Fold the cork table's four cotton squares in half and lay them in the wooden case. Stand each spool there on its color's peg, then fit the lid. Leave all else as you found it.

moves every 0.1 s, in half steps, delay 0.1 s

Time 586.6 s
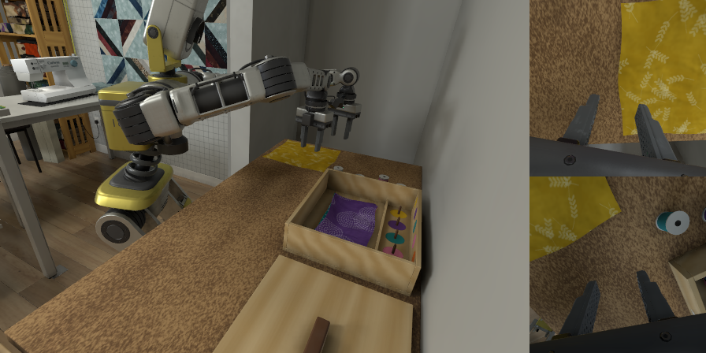C526 R542584475500600500574500433045e507522412 L576584511500600500426500567044e508538535

Le498476500
Le496468500
Le496470498
Le496470496
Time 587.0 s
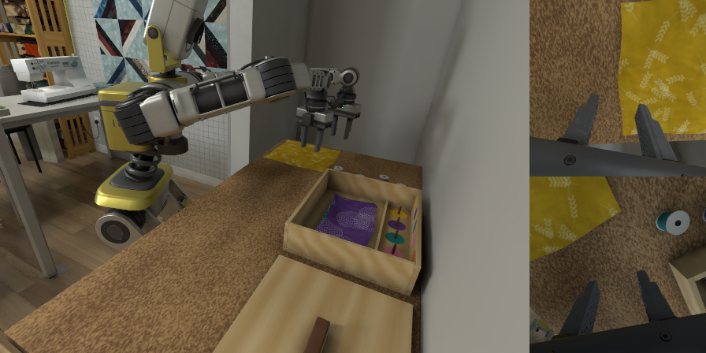C526 R542584475500600500574500433045e507522412 L576584511500600500426500567044e508534535

Le497472494
Le497472492
Le497472490
Le497472488
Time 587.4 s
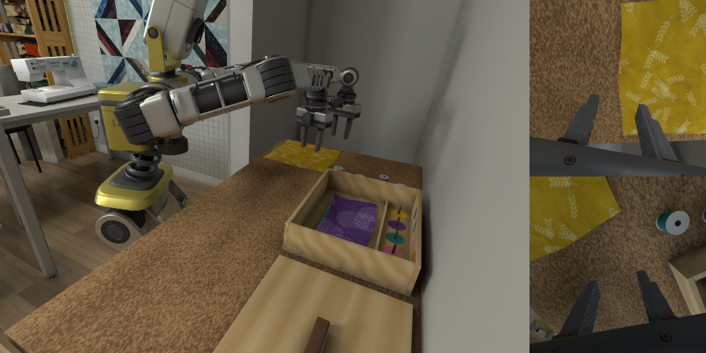C526 R542584475500600500574500433045e507522412 L576584511500600500426500567044e507528534

Le498474486
Le498476484
Le498476482
hold
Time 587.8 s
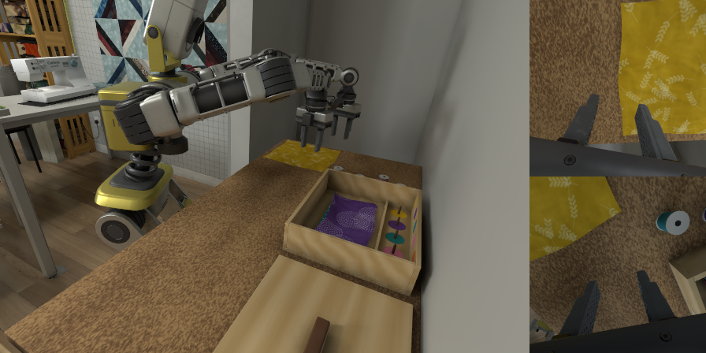C526 R542584475500600500574500433045e507522412 L576584511500600500426500567044e507523531

hold
hold
R499500508500498500500 L497500510500498500500
R498500516502496498500 L494500517500496500500
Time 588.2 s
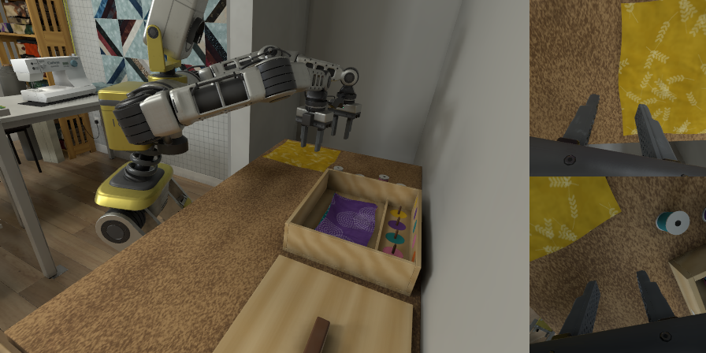C526 R542584475500600500574500433045e507522412 L576584511500600500426500567044e506521529

R496502522502496498500 L491502525500494500500
R495502524504494496500 L489504527500494500500e492506533
R495504530504492496500 L488504533500494500500e490510539
R494506534504492496500 L486506537500492500500e489510541
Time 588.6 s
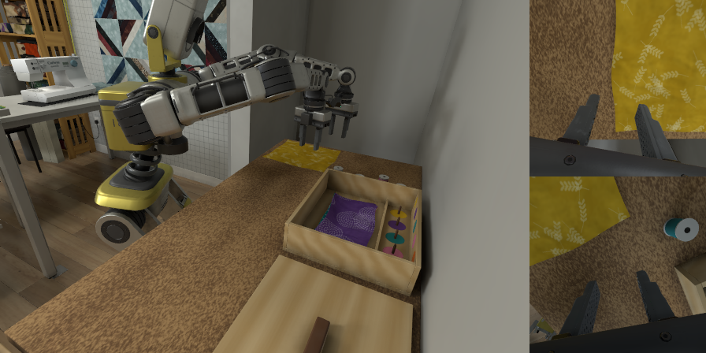C526 R542584479501600502576500435045e506522414 L574584516500600500424500565044e505521534

R494508538504490496500 L485506541500490500500e485510543
R493510540507490495500 L483508544500490500500e483512546
R491512539507490495500 L481512546500488500500e481512546
R490512539507488495500 L479512546500488500500
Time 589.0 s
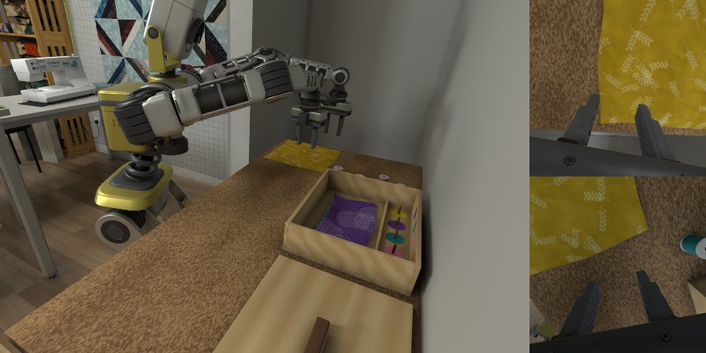C526 R540586487504600506581500441045e506524419 L571586524500600500419500559044e502523544

R490514539507490495500 L477514546500490500500
R488518537507492495500 L477516544500492500500
R488520533506494497500 L477520540500494500500
R490522531506494497500 L480522538500494502500e480520534
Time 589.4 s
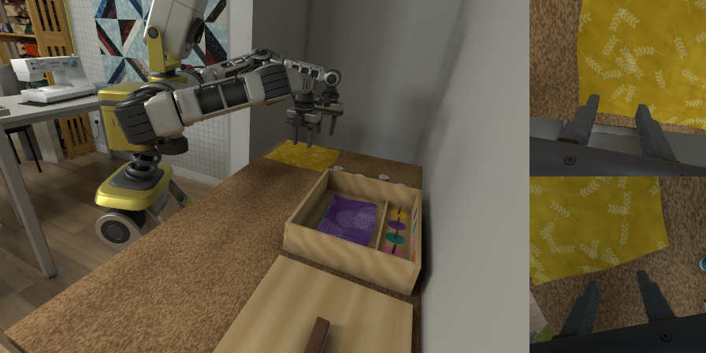C526 R538589495507599511585500447045e505526423 L566589534500600500415501553044e497524553

R491524527506494497500 L480524534500494502500
R491524523 L482524530
R492520519504496498500 L485520526502498500500
R494518515504496496500 L485518522500496500500
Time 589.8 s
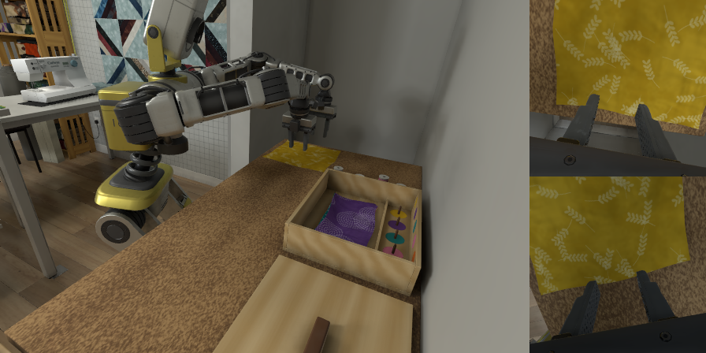C526 R536594501509598516587500450045e505529426 L562594542500600500413500550044e493528559

R495516511 L488518517
R495514509502498498500 L490514513500498500500
R497508506
hold
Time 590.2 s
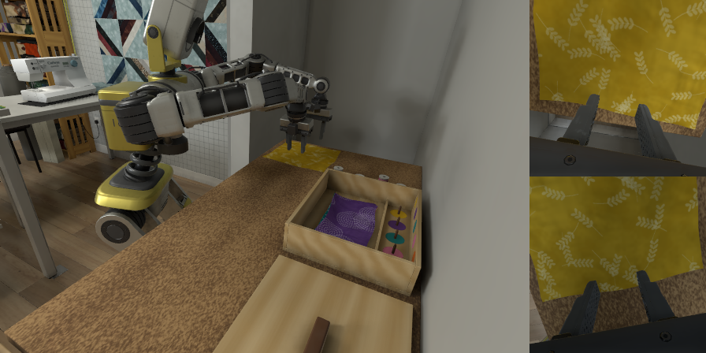C526 R535597504510598518588500452045e505531427 L559598546500600500412500548044e490529563

L500500500
hold
hold
Le501484494
Le504470486
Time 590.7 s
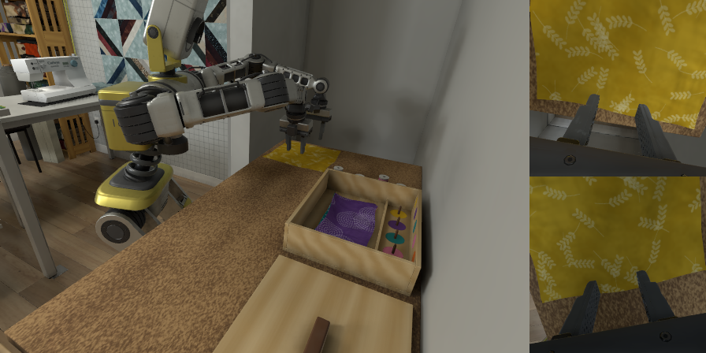C526 R534598504510598518588500453045e505531427 L559598546500600500412500548044e490529563

Le504466482
Le504470482
Le504468480
Le506470479
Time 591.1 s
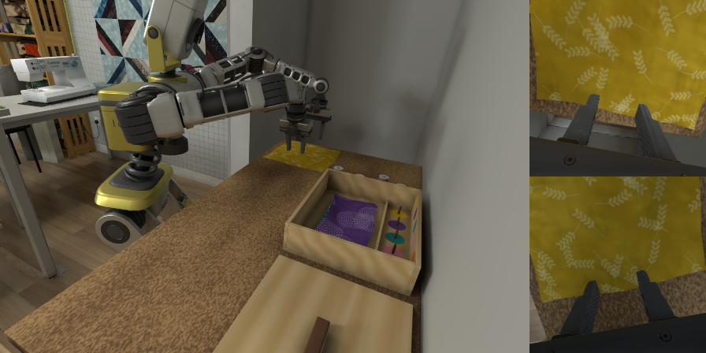C526 R534598504510598518588500453045e505531427 L559598546500600500412500548044e491523559

Le504476482
hold
hold
R500510500 L500512502
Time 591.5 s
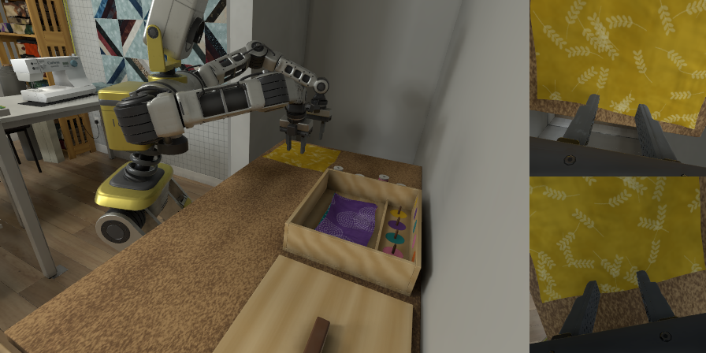C526 R534598504510598518588500452045e505531427 L559598546500600500412500548044e492518556

R500522502 L498524504
R500534504 L495536507e498526514
R500540504 L495542509e498534518
R500536504 L495538509e498530516
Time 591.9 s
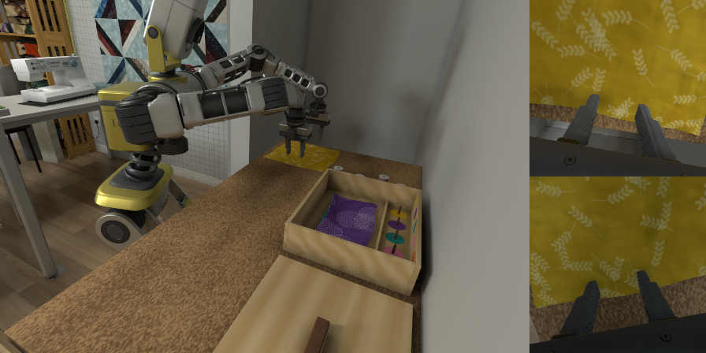C526 R534603504510598518588500453045e505533428 L558603547500600500412500548044e492521557

R498528502500500502500 L497528506e499520510
R500514502 L498516502e500510504
Le500506502
R500500500
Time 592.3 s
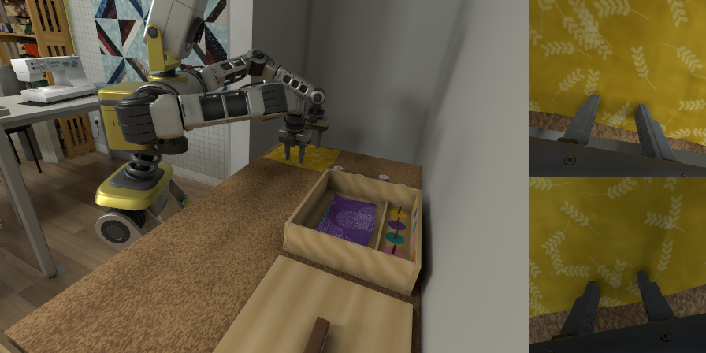C526 R534608505509598518588501452045e505537429 L558609548500600500412500548044e492526560

hold
hold
R500502500 L500502500
R500504500
R500506500 L500504500
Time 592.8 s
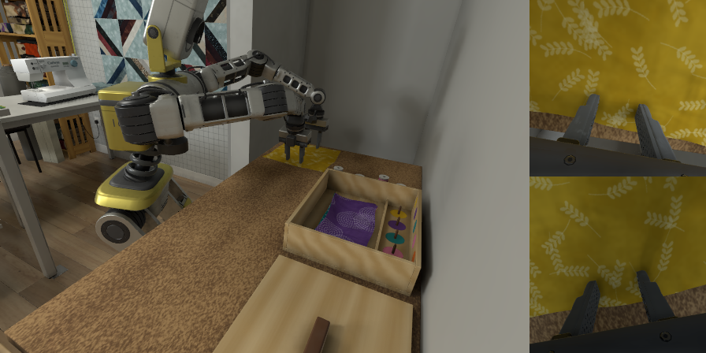C526 R534608505509598518588501453045e505537429 L557609548500600500412500548044e492526560

R500506502 L500504500
R500506502 L500504500
R500506500
L500504500
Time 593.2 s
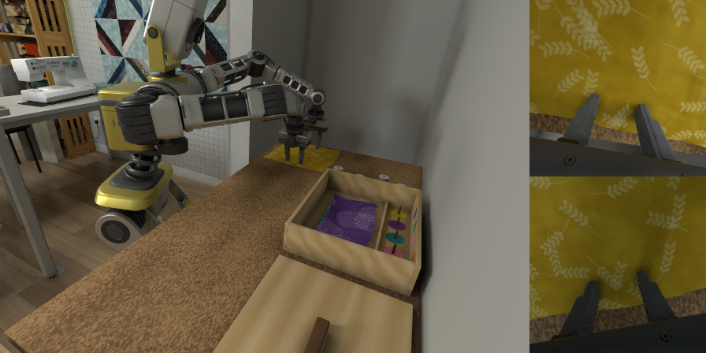C526 R534609505509598518588501453045e505538429 L557610548500600500412500548044e492527560

R502504500500500500497 L500506500
L502506500
R500504500500500500496 L500510500500498500494
hold
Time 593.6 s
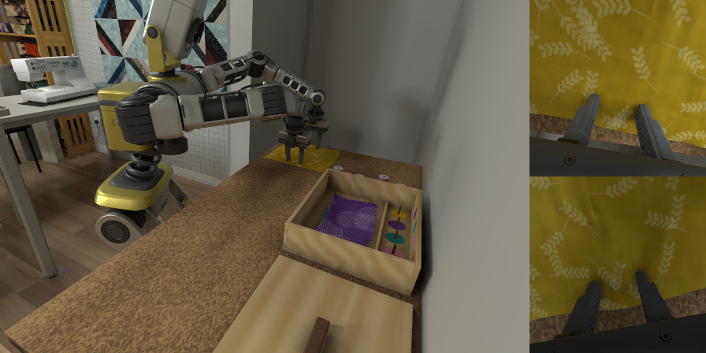C526 R534609505510598518588500453038e505538430 L557610548500600500412500548043e492527560

R500506500
hold
R500506500500500502494 L500510502500500500494
hold
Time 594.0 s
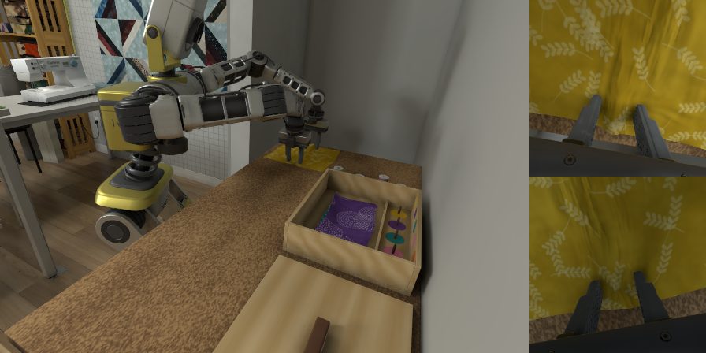C526 R534609505510598519588500452032e505538430 L558610548500600500412500547033e492527560

R500508500500500500495 L500510502500500500494
hold
R500506502498500502494 L500510500500500500494
hold
